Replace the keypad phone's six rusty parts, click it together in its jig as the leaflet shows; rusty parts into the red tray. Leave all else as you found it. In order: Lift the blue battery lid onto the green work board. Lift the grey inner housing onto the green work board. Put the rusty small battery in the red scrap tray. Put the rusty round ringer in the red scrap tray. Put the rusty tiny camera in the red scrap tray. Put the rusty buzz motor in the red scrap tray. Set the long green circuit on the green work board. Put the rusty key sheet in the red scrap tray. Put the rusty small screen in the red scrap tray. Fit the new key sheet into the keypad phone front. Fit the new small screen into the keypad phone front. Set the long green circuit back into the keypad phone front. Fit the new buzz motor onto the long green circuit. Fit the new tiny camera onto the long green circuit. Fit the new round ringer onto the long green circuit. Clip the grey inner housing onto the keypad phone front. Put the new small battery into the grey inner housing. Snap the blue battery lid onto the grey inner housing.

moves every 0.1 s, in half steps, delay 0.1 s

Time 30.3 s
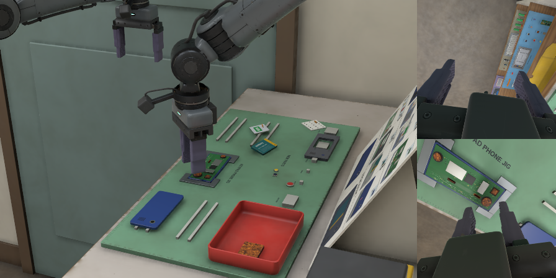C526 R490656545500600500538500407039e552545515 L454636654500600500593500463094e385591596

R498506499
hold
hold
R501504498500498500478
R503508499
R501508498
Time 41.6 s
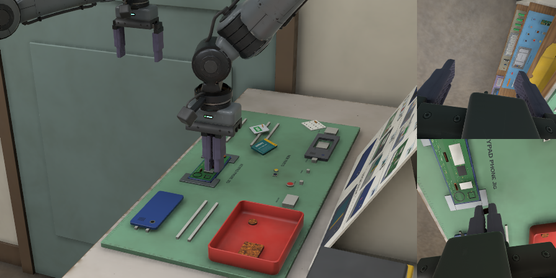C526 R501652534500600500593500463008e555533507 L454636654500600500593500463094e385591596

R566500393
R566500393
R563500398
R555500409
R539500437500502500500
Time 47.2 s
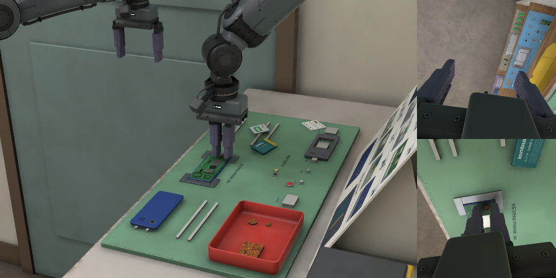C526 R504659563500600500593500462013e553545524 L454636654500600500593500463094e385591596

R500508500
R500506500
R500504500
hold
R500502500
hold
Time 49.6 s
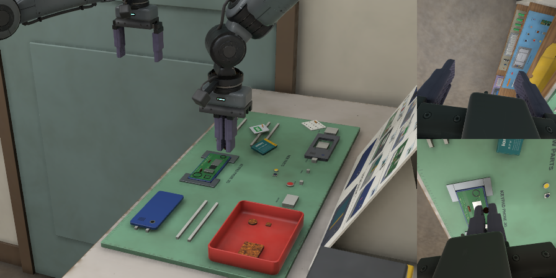C526 R507653556500600500593500462009e555537516 L454636654500600500593500463094e385591596

R539500386
R541500387
R541500387
R539500386500502500500
R539500386
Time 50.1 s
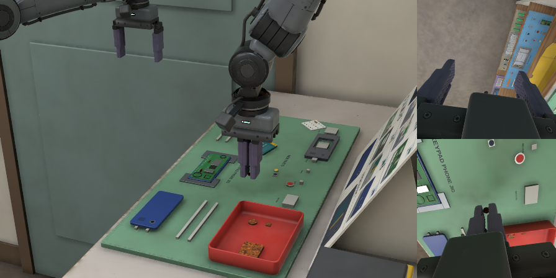C526 R518652525500600500593500462009e555519500 L454636654500600500593500463094e385591596

R538500392
R535500403
R525500428
R514500459
R505502482
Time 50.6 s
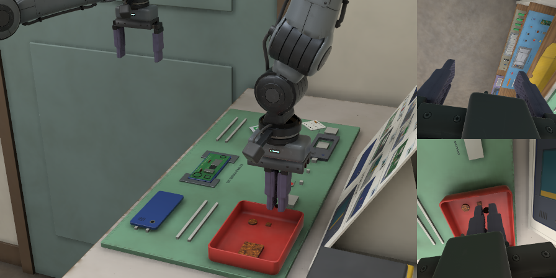C526 R527652498500600500592500462009e554511497 L454636653500600500593500463094e385591596

R503504495
R500506500
R499506502
R500506500
R500502500
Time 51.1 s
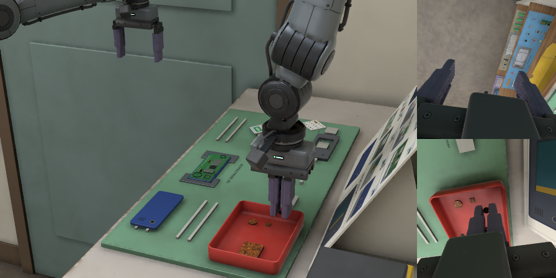C526 R528653495500600500592500461009e554511497 L454636654500600500593500463094e385591596

hold
hold
hold
R500514500
R500526500
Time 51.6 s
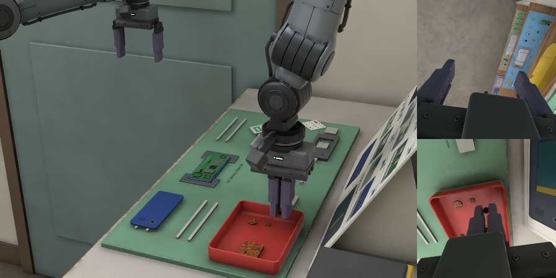C526 R528653495500600500592500461009e554512497 L454636654500600500593500463094e385591596

R500530500
R500528500
R500520500
R500512500
R500506500
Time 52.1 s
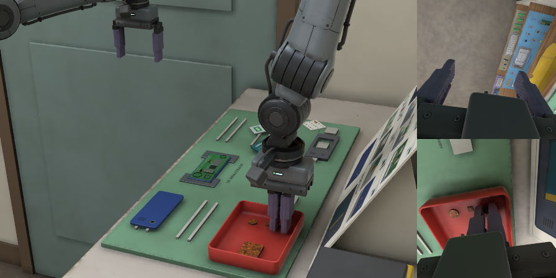C526 R528660495500600500592500461009e554519498 L454636654500600500593500463094e385591596

hold
hold
R500500500500500500508
hold
hold
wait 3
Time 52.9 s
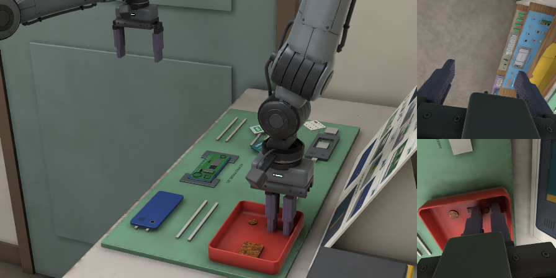C526 R528661495500600500592500461017e554520498 L454636654500600500593500463094e385591596

R500498500
R500490500
R500478500
R498464503500496500500
R494456513501488498500
R479468537500470500500
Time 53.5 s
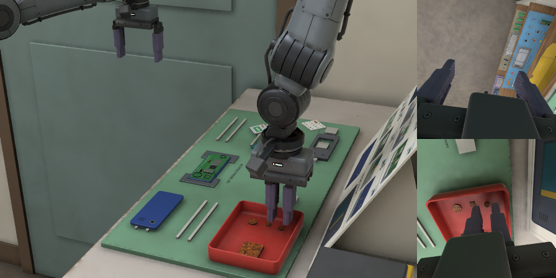C526 R527655496500600500593500464017e554515497 L454636654500600500593500463094e385591596

R462486562500448500500
R449498584500428500500
R442500598500416500500
R439500603500412500500
R439500603500412500500
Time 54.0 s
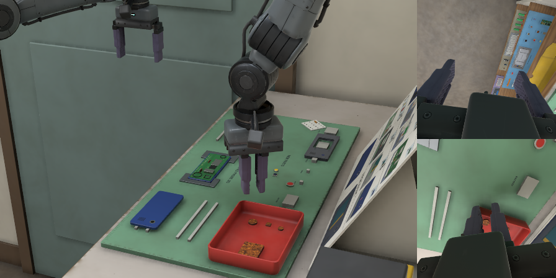C526 R515652517500600500597500524017e554516499 L454636654500600500593500463094e385591596

R440500602500412500500
R441502600500412500500e505570549
R448504590500422500500
R458506575500436500500
R472516544498460499500
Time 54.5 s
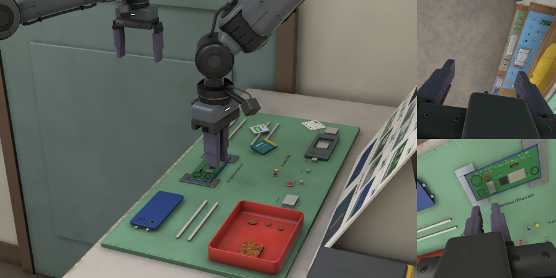C526 R500652544500600501550499586017e555534510 L454636654500600500593500463094e385591596

R488526521500482500500
R497524508
R500516500
hold
hold
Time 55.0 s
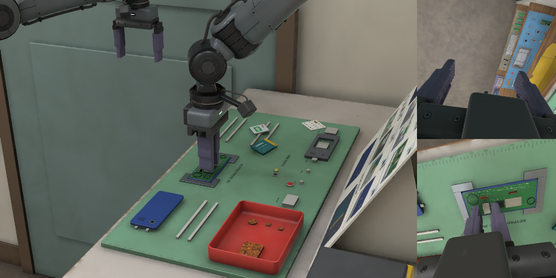C526 R497658548500600500538500593017e554542516 L454636654500600500593500463094e385591596

hold
R500504500
R500508500
R500508500
R501508498
R501510498
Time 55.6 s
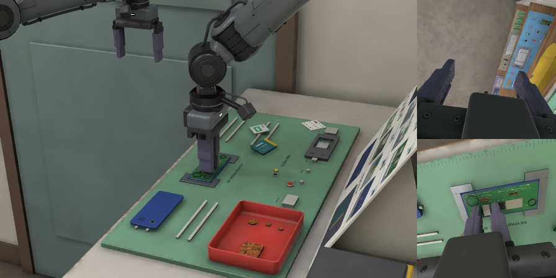C526 R497659548500600501538499592017e553543516 L454636654500600500593500463094e385591596

R498510499
hold
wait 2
R500500500500500500491
hold
hold
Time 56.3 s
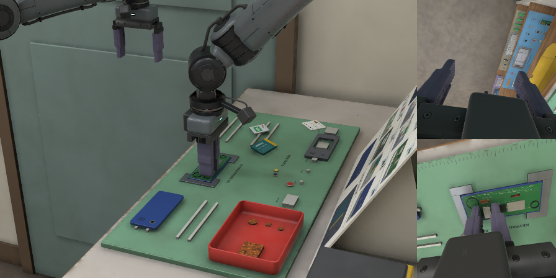C526 R497661548500600501538499592017e553544516 L454636654500600500593500463094e385591596

hold
hold
hold
R500498500
R500496500500500500497
R502490501
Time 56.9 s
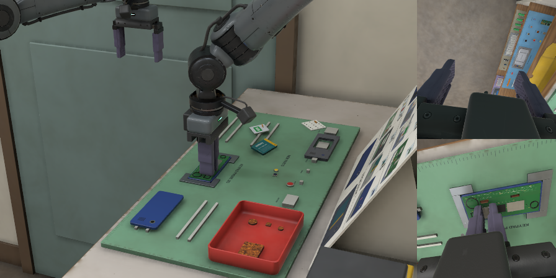C526 R497660548500600501538499592010e553544516 L454636654500600500593500463094e385591596

R502484501
R504480512
R508478527
R513482555
R521492582
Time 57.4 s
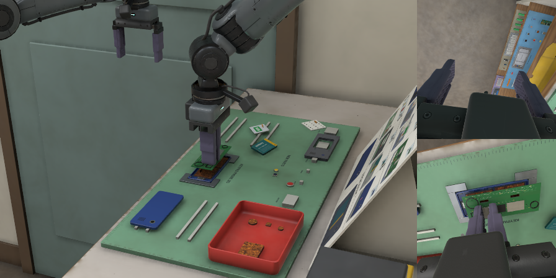C526 R499655552500600501538499592010e554542517 L454636653500600500593500463094e385591596

R526498603
R529500610e495522571
R529500610
R529500610
R524500592
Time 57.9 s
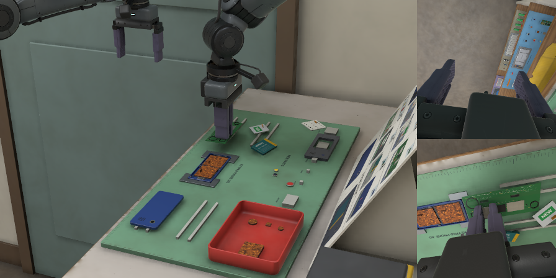C526 R505655578500600501538499592010e553547532 L454636654500600500593500463094e385591596

R518500569
R512504542
R505510518
R499512504
R500510500
